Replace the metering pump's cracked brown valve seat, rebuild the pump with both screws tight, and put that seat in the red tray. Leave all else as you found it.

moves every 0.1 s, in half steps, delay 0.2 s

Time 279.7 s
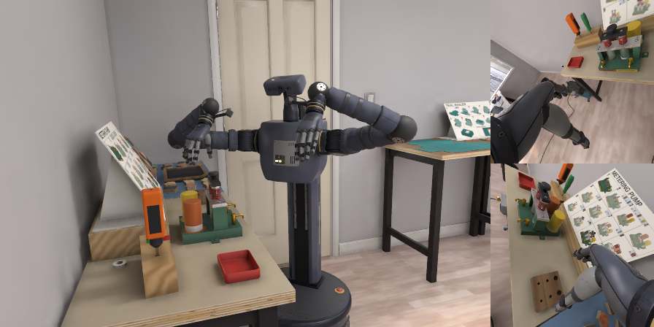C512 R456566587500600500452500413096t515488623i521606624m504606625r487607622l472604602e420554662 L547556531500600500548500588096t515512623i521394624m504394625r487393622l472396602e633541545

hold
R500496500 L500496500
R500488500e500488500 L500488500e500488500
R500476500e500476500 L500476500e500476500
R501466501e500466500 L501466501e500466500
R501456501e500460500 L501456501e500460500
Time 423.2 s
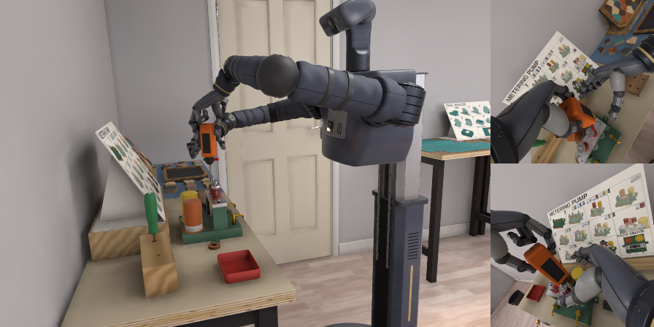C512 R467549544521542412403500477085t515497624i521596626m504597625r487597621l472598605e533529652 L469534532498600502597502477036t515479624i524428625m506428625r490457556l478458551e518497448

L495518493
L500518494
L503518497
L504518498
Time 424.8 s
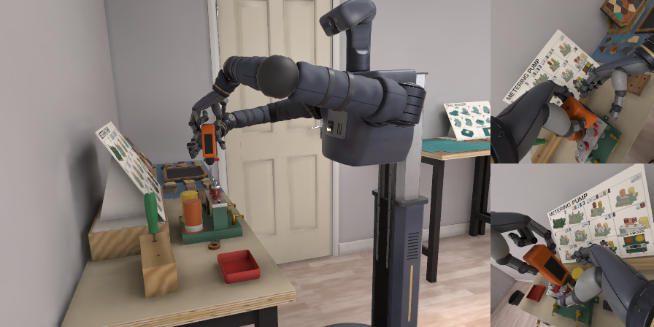C512 R467549543521542412403500477085t515497624i521596626m504597625r487597621l472598605e533529652 L469534531498600502598502478034t525479624i522427625m505432624r490457556l478458551e518497448

Lt482470490m501504499
L499516501497504497500t481470490
L499510501497492497500t479469490
L500504500499478499500
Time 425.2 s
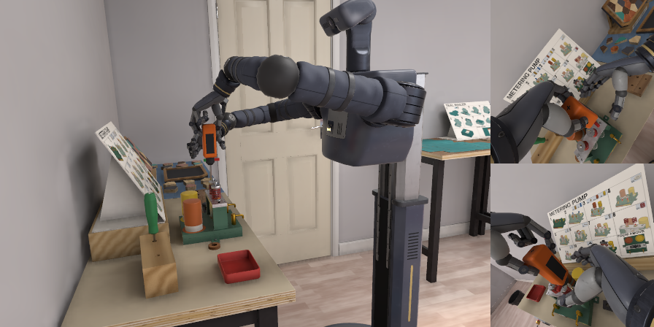C512 R467549544521542412403500477085t515497624i521596626m504597625r487597621l472598605e533529652 L469534531498600502598502479034t528479624i522427625m505433624r490457556l478458551e518497448

L500500500499470499500
L499498499499468499500t482469489i501517496m501507498
L499496499499468499500
L497494497501468499500t486470489i500516496m500510497
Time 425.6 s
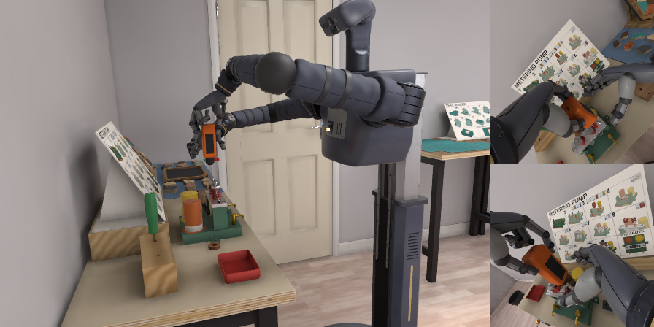C512 R467549544521542412403500477085t515497624i521596626m504597625r487597621l472598605e533529652 L469534532499600501600501499035t521479624i523427625m506430625r490457556l478458551e517495452

L499494499500470500500e500484527
L501492499500472500500e504474528
L501492499500474500500t495471491i499514497m500514496e507468528
L501492499500474500500e505474527
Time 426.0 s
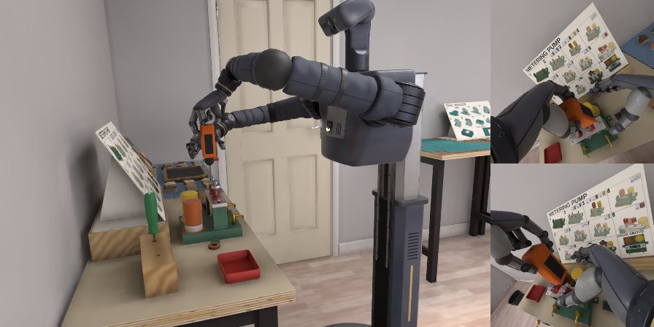C512 R467549544521542412403500477085t515497624i521596626m504597625r487597621l472598605e533529652 L468534532499600501597501525036t510478624i525428625m506427626r490457556l478458551e517492459

L504490498500478500500t501472492m499515495e503486524
L504490498500482500500e502492518
L503490500500490500500t506472492i498511497m499516495
Lt509472492
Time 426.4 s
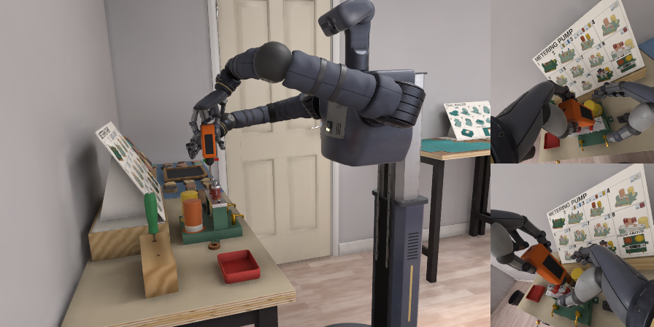C512 R467549544521542412403500477085t515497624i521596626m504597625r487597621l472598605e533529652 L468533531498600501590502544035t504478623i525430625m507426626r490457556l478458551e518488464

L501500499500500497500t511471492
hold
Lt509471492i498512497
L501492499
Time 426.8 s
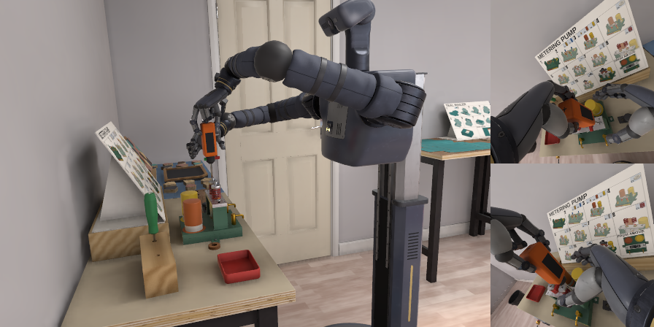C512 R467549544521542412403500477085t515497624i521596626m504597625r487597621l472598605e533529652 L469533531499600501589501546035t507479624i525430625m508427626r490457556l478458551e518487466

L503482500t508470491
L518468492500510500500
Rt500503500i500498500m500497500r500497500 L539456481500522500500e523456454
R500514500513500504500t500512500i500490500m500489500r500489500l501493503 L549460467501530501500t507470491m498515495e531452433
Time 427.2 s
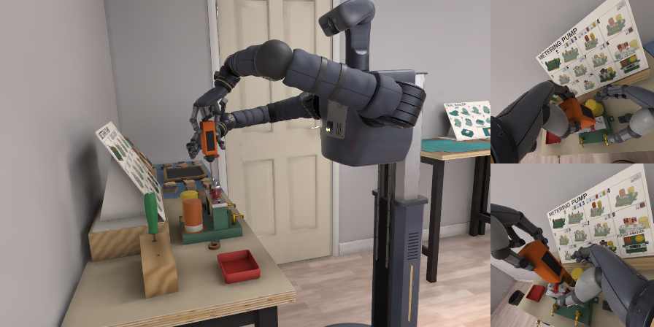C512 R467549544521542412403500477085t515497624i521596626m504597625r487597621l472598605e533529652 L469531531499600501589500545036t511479624i525429625m507427626r490457556l478458551e518486466

R499534504527500506500t500513500i500489500m500488500r500488500 L553472456501532501500
R496544507534500507500t500512500i500490500m500488500r500488500l501491503 L544484448500532500500
R492546509536502508500t500511500i500489500m500488500r500488500l500489501e485494492 L530492441500530500500
R491546510537502510500t500501500i499500500m500499500r500495500e483496489 L517496437501530499500
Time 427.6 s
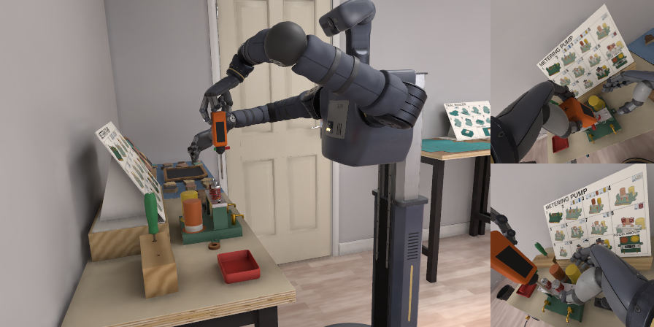C512 R467554545520554418403500477063t515508624i521586626m504585625r487586621l473592608e532528652 L480524523498600501597501524036t514479624i524428626m506428626r490457556l478458551e523479452

R493544510537502510500t501510499i500495499m500498499r500496500l500492500e481500488 L508498434501532499500
R495544509536502508500t500503500i500495500m500497500r500498500l500497500 L498498434500532500500
R493544507536500508500t500503500i500495500l500497500 L486498436500532500500
R493546507537500507500t500505500i500497500m500499500 L475510445501530499500
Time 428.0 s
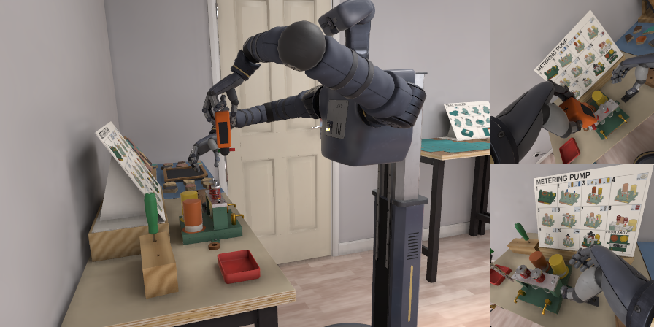C512 R464565548514576436402500478047t515517624i521579625m504579625r487578622l473580609e529528650 L482523509499600502600501500036t515479624i524428626m506428626r490457556l478458551e529483433

R495548509536502508500t501518497i500492499m500496499 L469524453501528499500
R495548509536502508500t500499500i500499500m500499500 L479528470500520500500
R495548509536502508500 L494524489
R495546509537500510500 L500516500
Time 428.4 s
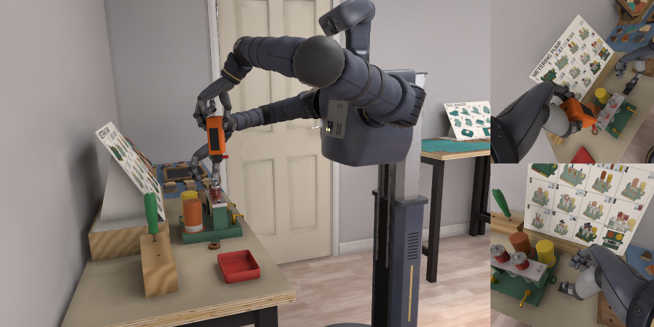C512 R463576551509591459402501479030t516528623i521572625m504575625r488576622l473578609e524530646 L477527498500600503598501479036t515479624i524428626m506428626r490457556l478458551e534492419

R496548507537500510500
R495550506536502508500 L501500501t505469490i498515496m499513495
R496552504534502507500
R499544501524500506500
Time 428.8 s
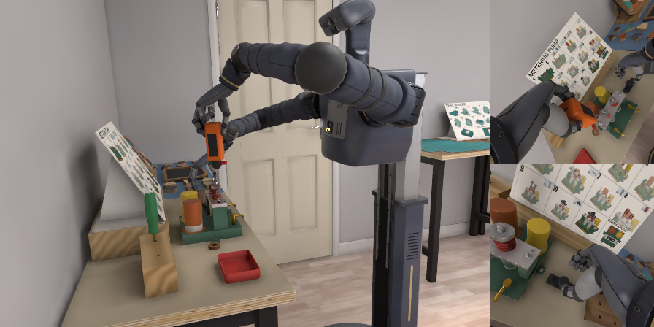C512 R461587553503599486402500480041t515518624i521575625m504575625r488576622l473578609e518535640 L477530497500600503597501477036t515479624i524428626m506428626r490457556l478458551e534495417

R500532500
R501520501
Lt502470491
hold
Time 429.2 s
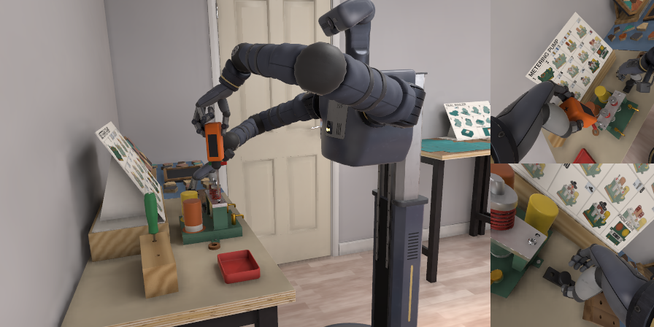C512 R460596554500600500402500481042t515518624i521575625m504575625r488576622l473578609e514539635 L477530497500600503597501477036t517479624i524428626m505428625r490457556l478458551e534495417

R501500499
hold
hold
hold
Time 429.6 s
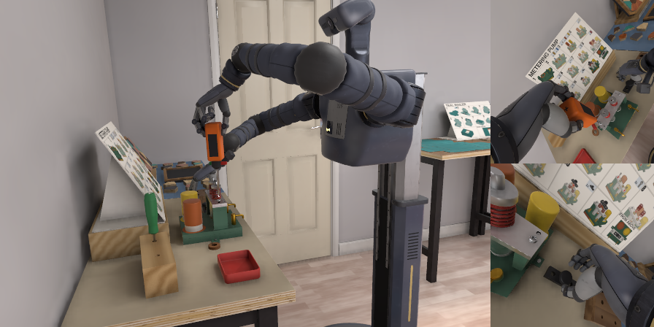C512 R460597554500600500402500481042t515518624i521575625m504575625r488576622l473578609e514540635 L477530497500600503597501477036t517479624i524428626m505428625r490457556l478458551e534495417

hold
Lt501470491
L500502497
L500508497
L501516499
L501518499
